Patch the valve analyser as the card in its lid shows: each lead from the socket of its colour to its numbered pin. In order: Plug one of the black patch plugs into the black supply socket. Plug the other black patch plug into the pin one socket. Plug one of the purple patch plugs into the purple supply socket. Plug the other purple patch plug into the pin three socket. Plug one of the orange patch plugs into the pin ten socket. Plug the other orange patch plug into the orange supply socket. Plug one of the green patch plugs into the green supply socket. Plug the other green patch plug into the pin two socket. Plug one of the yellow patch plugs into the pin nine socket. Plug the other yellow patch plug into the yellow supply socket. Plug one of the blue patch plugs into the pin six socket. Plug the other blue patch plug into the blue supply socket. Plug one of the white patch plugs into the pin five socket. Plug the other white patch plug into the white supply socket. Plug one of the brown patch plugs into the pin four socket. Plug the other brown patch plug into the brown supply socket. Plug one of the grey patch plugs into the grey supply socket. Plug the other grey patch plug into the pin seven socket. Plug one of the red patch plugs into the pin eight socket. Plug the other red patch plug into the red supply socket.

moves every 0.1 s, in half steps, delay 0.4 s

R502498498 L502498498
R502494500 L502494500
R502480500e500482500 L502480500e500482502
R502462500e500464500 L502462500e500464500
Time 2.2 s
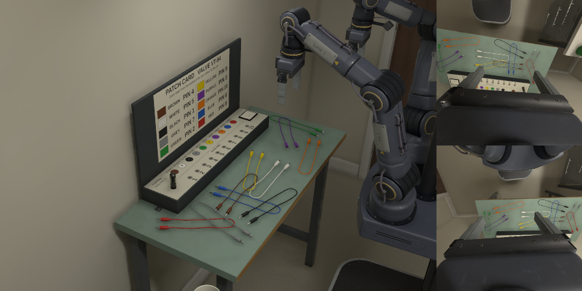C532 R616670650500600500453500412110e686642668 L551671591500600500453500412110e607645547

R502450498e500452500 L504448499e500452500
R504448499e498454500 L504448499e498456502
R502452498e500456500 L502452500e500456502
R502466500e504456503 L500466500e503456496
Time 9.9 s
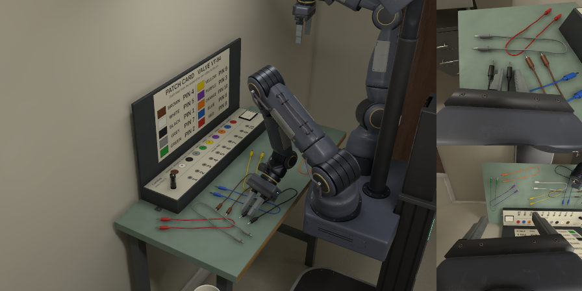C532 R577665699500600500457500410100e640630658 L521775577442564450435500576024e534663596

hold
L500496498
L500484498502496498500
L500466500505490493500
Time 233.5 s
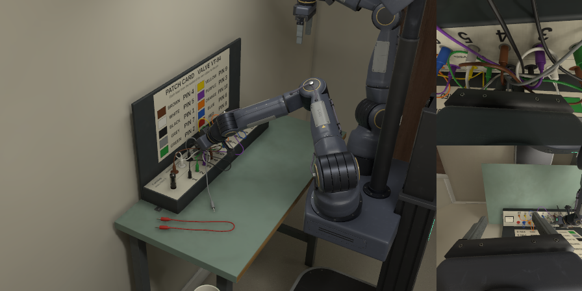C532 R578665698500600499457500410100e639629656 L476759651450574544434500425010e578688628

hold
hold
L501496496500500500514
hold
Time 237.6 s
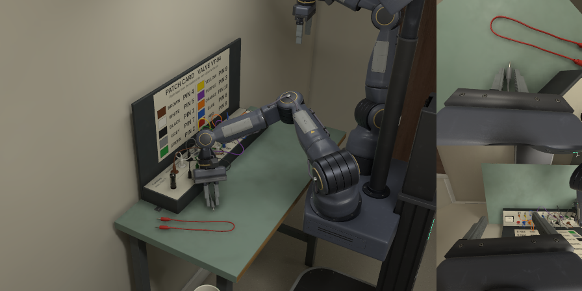C532 R578665699500600499457500410100e639629656 L492776588510587452402500480021e560700627

L502500498
hold
hold
Le489470492
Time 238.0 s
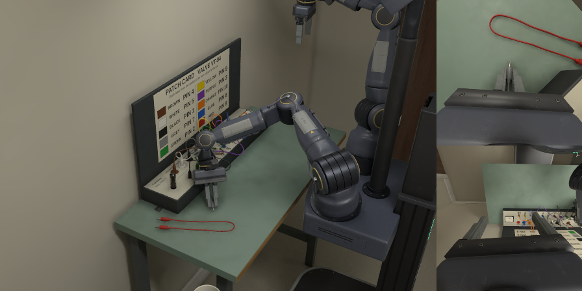C532 R578665699500600499457500410100e639629656 L492776588510587451402500480012e560700627

Le478446484
Le472432477
Le468434472
Le465434467
Le463442465
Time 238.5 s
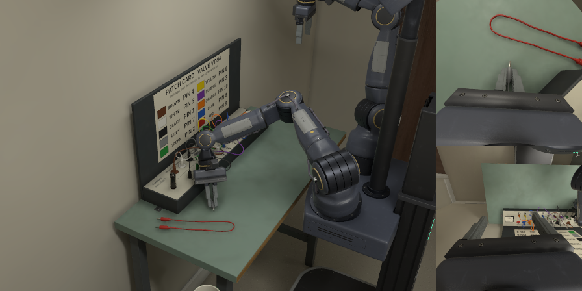C532 R578665699500600499457500410100e639629656 L492776588510587451402500480011e560699627

L500490498504498501500
L500474498508496501500
L503448509516492503500
L508422526525486506500
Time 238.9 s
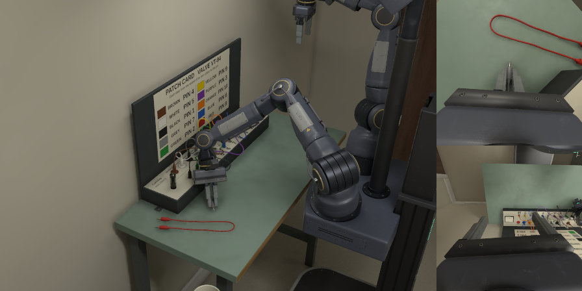C532 R578665699500600499457500410100e639629656 L492776588510587451402500480011e554685621

L513412553535482510500
L518420580540478513500e537418460
L521432599542476513500e543428463
L522438603542476515500e548440468
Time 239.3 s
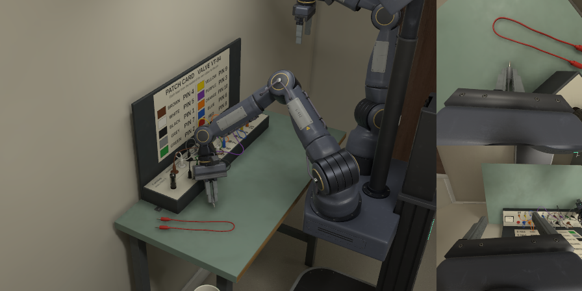C532 R578665699500600499457500410100e639629656 L493769589510590459403500476011e552675617

L523442610542476517500
L525446612541476519500
L525452614541476521500
L525456614540476525500
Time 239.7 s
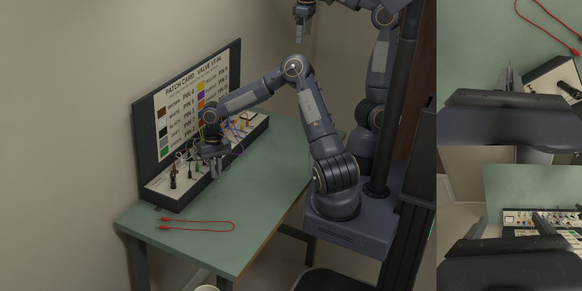C532 R578665698500600499457500410100e639629656 L496754606505599486408500461011e560659609

L524460616538476527500
L524458616538478527500
L521458611536478529500e569504502
L521456613535476531500
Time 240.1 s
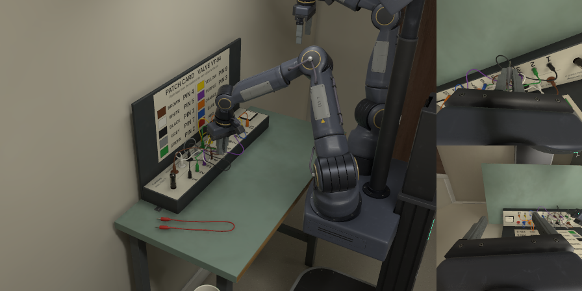C532 R578665699500600499457500410100e639629656 L501744629491599514416500446011e572650605

L521466609535476533500
L522478603535476534500
L517500578531478534500
L509528542523482528500
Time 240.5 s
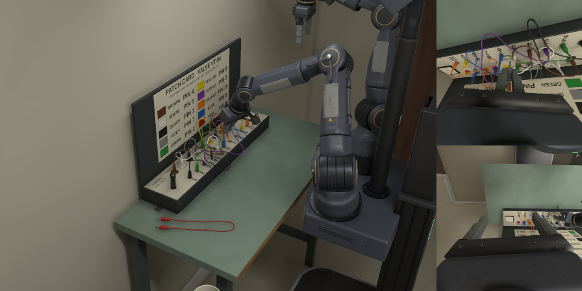C532 R578665699500600499457500410100e639629656 L505735653468588535426500433011e587649605

L500548512518486523500e477496504
L498558500515486521500e426470493
L499562496513484520500e401474499
L503566505517490521500e408504516
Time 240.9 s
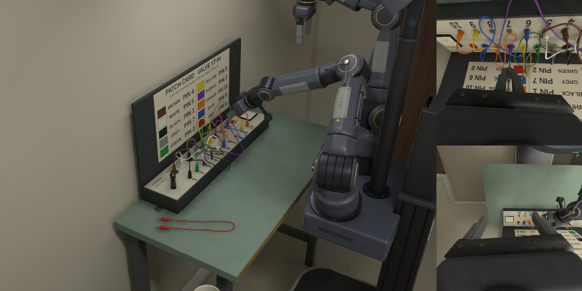C532 R578665699500600499457500410100e639629656 L509733672443569545438500422011e603658610

L504560501510492514500e429520522
L502544500505498507500e449518515
L500522498e468510509
hold
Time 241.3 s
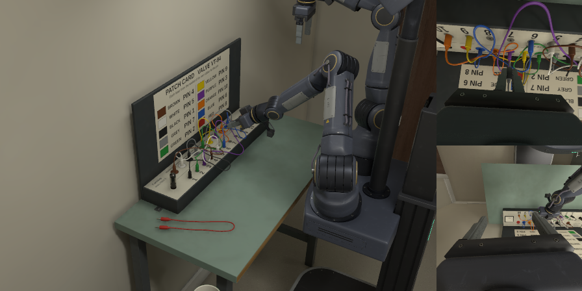C532 R578665698500600499457500410100e639629656 L509745673429554545446500416011e593656610

hold
hold
L498502498497500493500e483492493
L498504498492500486500e470486487
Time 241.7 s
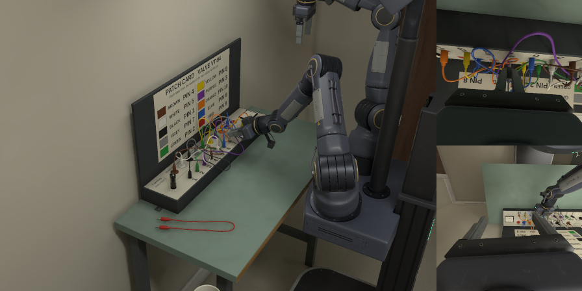C532 R578665699500600499457500410100e639629656 L509753674426549545448500415011e582659614

L496508497486498477500
L498510500484500475500
L500512502491502482500
L500516498
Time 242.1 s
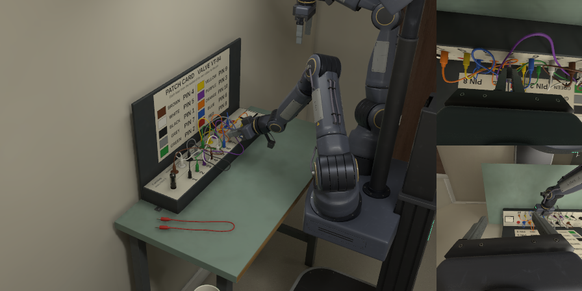C532 R578665699500600499457500410100e639629656 L509754673427552545448500415011e581659613

L501512496
L500508498500500500500
hold
hold
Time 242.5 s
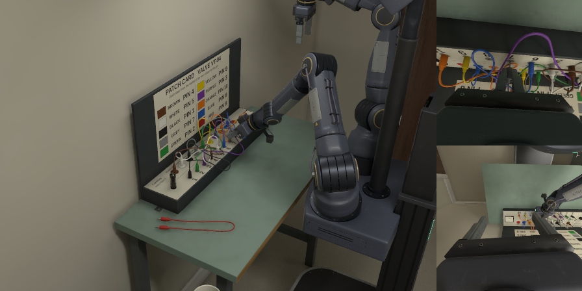C532 R578665699500600499457500410100e639629656 L509756674435565540448500415011e577657611

L500510498
L500516498
L500522498
L500524498
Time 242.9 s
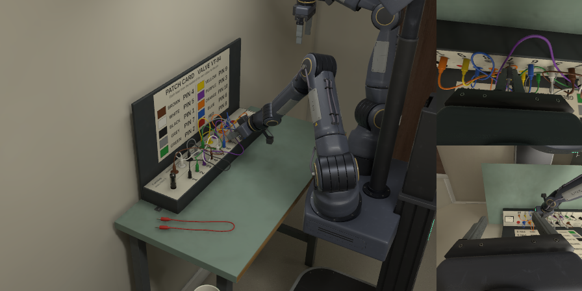C532 R578665699500600499457500410100e639629656 L509757674435565540448500415011e577657612

L500530498
L500530498
L503528496
L503526496
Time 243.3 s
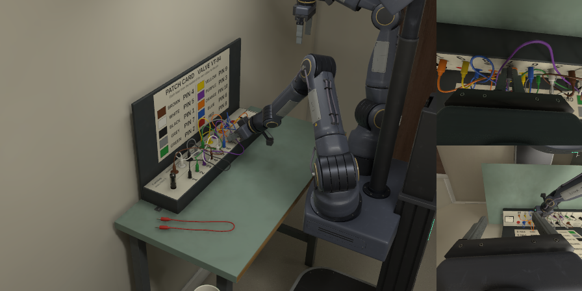C532 R578665698500600499457500410100e639629656 L509759674435564540448500415011e576659613

L500514498e505506505
L500502498
L500498498
hold
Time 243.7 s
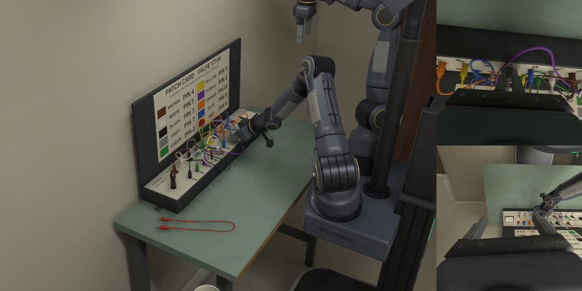C532 R578665698500600500457500410100e639629656 L509760674434563541448500415011e576660614

hold
hold
L500498498500500500513
hold
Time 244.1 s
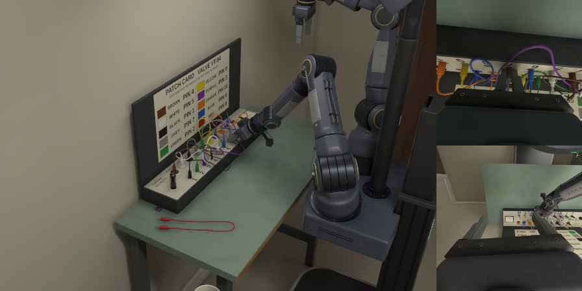C532 R578665699500600499457500410100e639629656 L508760674435565540448500415011e577660614

hold
hold
L503496496
L512488490
L523474484498502498500
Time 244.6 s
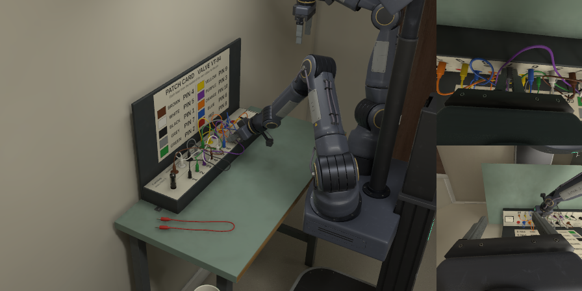C532 R578665699500600499457500410100e639629656 L508760674435565540448500415016e577659614

L537456474499506496500
L548442468497508495508
L551428466495514493500
L541422473490522488500
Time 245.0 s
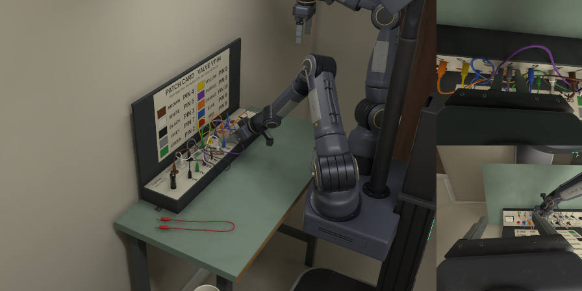C532 R578665699500600499457500410100e639629656 L509759673435565540448500415024e577659613

L526422480487530483500e398432385
L511430486485534483500e357456377
L501434484483536483500e360480384
L491446470481540482500e375498393
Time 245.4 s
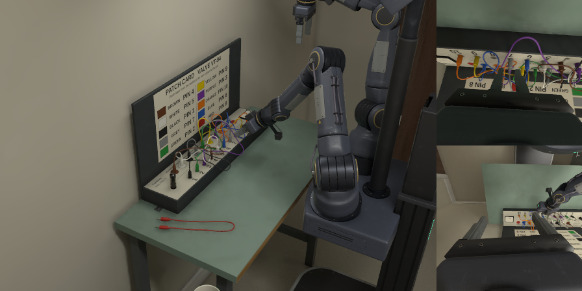C532 R578665699500600499457500410100e639629656 L518748668440568542443500418026e581647603

L480466454477544482500
L463492433473548483500
L448510416470554485500
L439522406468554486500
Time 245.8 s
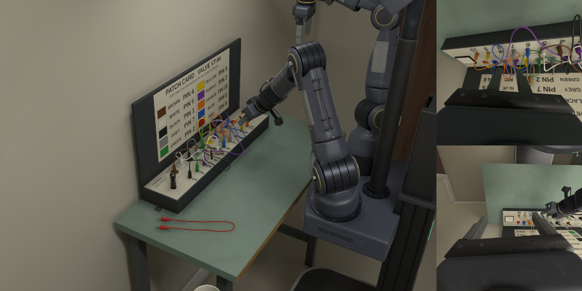C532 R577665698500600499457500410100e639629656 L521734665458579546426500433032e558637579

L438524402465554490500
L442522403465554494500
L440516402466554498500
L438514400465556500500
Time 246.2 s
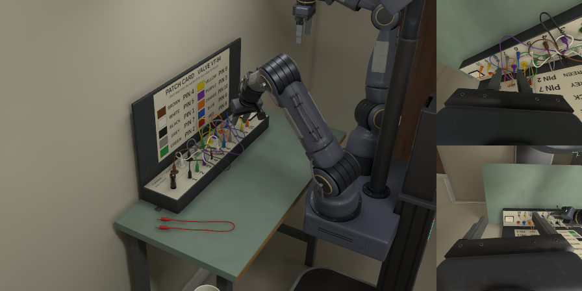C532 R578665698500600499457500410100e639629656 L515731653482590540408499461032e538641561

L438510400465554504500
L438508402464554508500
L434506399463554512500
L434508401467554515500e491508484
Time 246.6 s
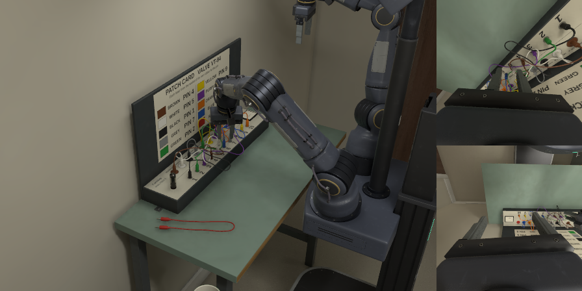C532 R578665698500600499457500410100e639629656 L502735633499598520400500497032e527648552

L436508403469552517500e496504479
L434514403470554521500
L433520405472554523500
L437528408475554526500
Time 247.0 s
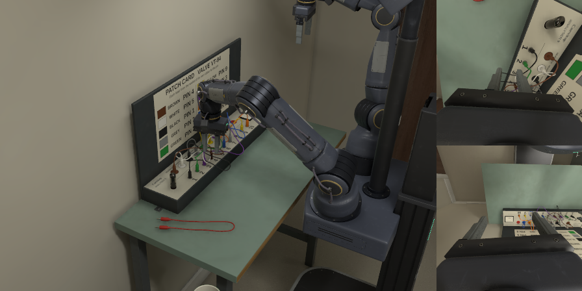C532 R578665698500600499457500410100e639629656 L489737612498600495406500535032e524651550

L437534408477554528500
L439540410478552531500e503500460
L438546412482552533500e499506457
L445548419486550532500
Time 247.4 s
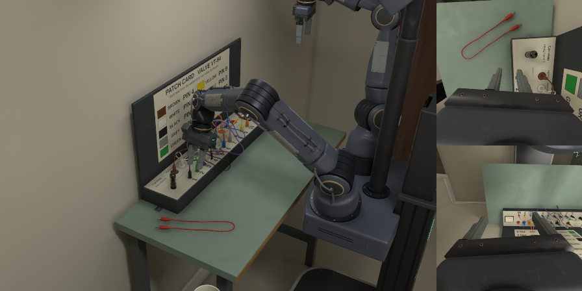C532 R578665698500600499457500410100e639629656 L476740593480596479426500567032e524651545

L448546424489548530500
L456546436493546529500
L468552452495544528500e476540449
L481554470498538524500e467560433
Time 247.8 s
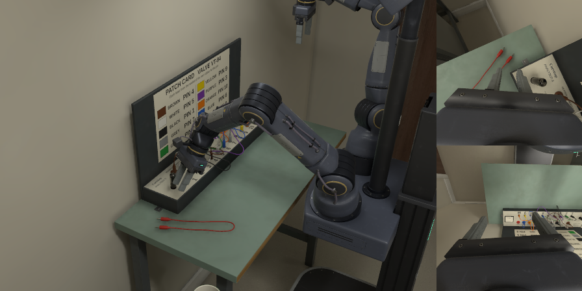C532 R578665698500600499457500410100e639629656 L463748575453585477456500590032e525650537

L490550486500530520500
L496536497501522516500
L500518502500512510500
hold
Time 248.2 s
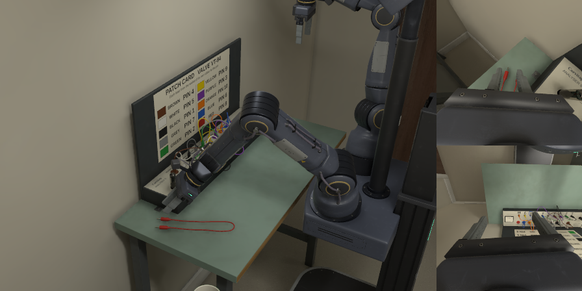C532 R578665698500600499457500410100e639629656 L453759562432572491487500599032e523654529

hold
hold
hold
L502506500500500500492
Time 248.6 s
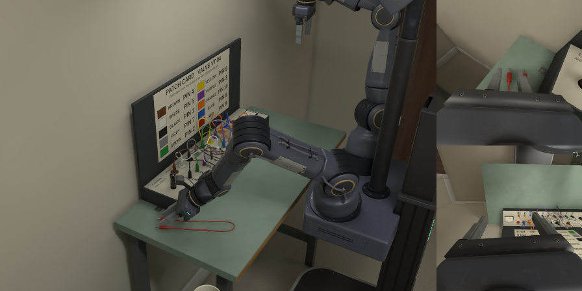C532 R577665698500600499457500410100e639629656 L452767560424565503504500600032e518664520

L502516500
L504528501
L504534501
L504532501
L502522500
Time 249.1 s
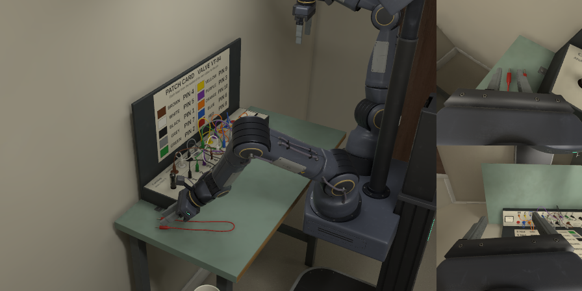C532 R577665698500600500457500410100e639629656 L452767560423564503504500600032e518664520

L502512500
L502504500500500500476
hold
hold
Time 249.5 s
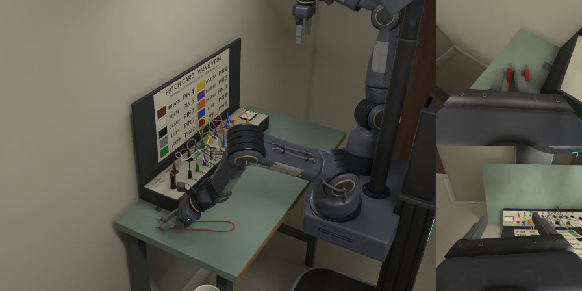C532 R577665698500600500457500410100e639629656 L452774560423564503504500600024e514670519

hold
L502496500
L502482498501494496500
L504464501499484492500
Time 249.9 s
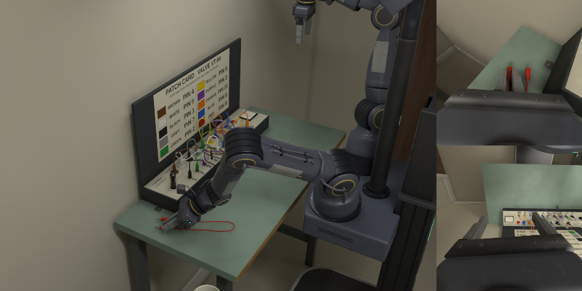C532 R577665698500600500457500410100e639629656 L452775560423564503504500600011e514672519

L514442513501472484500
L532430528502462478500
L554436550504460476500e530440558
L575454568504462476500e517464554
L586466578506464477500e507480550
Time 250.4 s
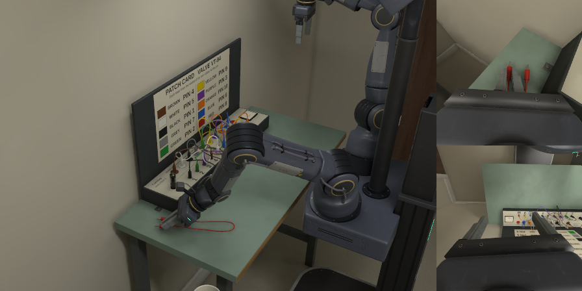C532 R577665698500600500457500410100e639629656 L452772560425566499499500600010e515668522

L589466583508464477500e506484550
L589466581508462479500e504490547
L587466580509464481500e500496547
L589466583511464482500
